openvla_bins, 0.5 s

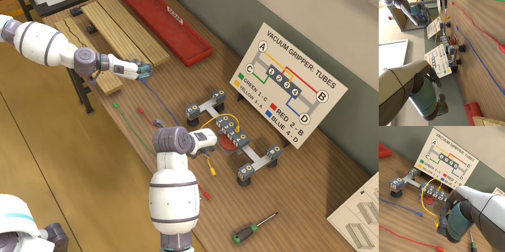R 43 95 1212, 2 53 85, 87 -43 25, 0, tips 25 48 134, 29 64 136, 9 56 78. L -178 -252 1424, 58 -35 73, -79 -44 42, 9, tips 24 -37 133, 26 -79 136, 8 -54 92. Camera 1229, 0 -56 -83

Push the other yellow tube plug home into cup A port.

122 146 160 128 127 127 0 128 128 128 128 128 128 128 128 128 128 128 128 128 128 128 20 128 128 128 128 128 128 128 128 128
